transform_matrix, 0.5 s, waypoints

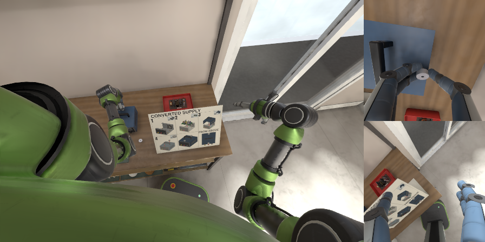R 523 -161 1238, 42 6 -91, -18 -97 -14, 126, tips 0 -75 146, 12 74 147, -12 74 147. L 478 590 968, -3 -2 -100, 88 47 -3, 12, tips 0 15 144, 12 -13 145, -12 -17 146. Base. Camera 95 22 1824, 43 15 -89, 33 -94 0
right matrix: 0.889 -0.181 0.420 0.523 -0.225 -0.973 0.056 -0.161 0.398 -0.144 -0.906 1.238; gripper: 0.126; thumb: 0.000 -0.075 0.146; index: 0.012 0.074 0.147; middle: -0.012 0.074 0.147
left matrix: -0.473 0.880 -0.030 0.478 0.881 0.473 -0.018 0.590 -0.001 -0.035 -0.999 0.968; gripper: 0.012; thumb: 0.000 0.015 0.144; index: 0.012 -0.013 0.145; middle: -0.012 -0.017 0.146
base: 0.000 0.000 0.000

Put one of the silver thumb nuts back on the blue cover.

right matrix: 0.890 -0.181 0.419 0.522 -0.224 -0.973 0.056 -0.161 0.398 -0.144 -0.906 1.239
left matrix: -0.455 0.880 0.135 0.476 0.860 0.474 -0.190 0.592 -0.231 0.030 -0.972 0.969; gripper: 0.000; thumb: 0.000 0.005 0.140; index: 0.012 -0.010 0.144; middle: -0.012 -0.007 0.143
